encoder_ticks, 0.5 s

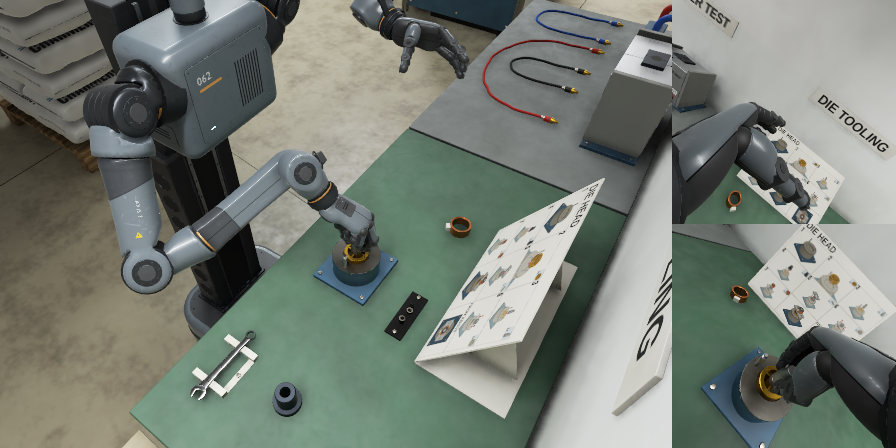R joints 19 32 -52 130 6 -87 51, 452 -27 103, 1 0 -100, 96 27 1, 15, tips 16 33 123, 25 64 124, 6 66 124, -13 40 60. L joints 169 20 145 144 -55 -70 -61, 467 228 405, 61 -75 -27, -78 -62 -3, 96, tips 17 13 122, 29 -106 123, 6 -107 125, -18 -107 121. Torso joints 686. Base. Camera 812 -577 918, -39 52 -76, 82 57 -3
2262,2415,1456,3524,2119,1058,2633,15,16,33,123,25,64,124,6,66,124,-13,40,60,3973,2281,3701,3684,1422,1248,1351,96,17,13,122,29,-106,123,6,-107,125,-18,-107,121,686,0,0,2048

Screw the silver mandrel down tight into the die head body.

2275,2207,1420,3379,1878,766,2965,16,15,32,123,25,64,124,6,67,124,-13,40,60,3975,2280,3702,3686,1423,1248,1350,96,17,13,122,29,-106,124,6,-107,125,-18,-107,121,686,0,0,2048
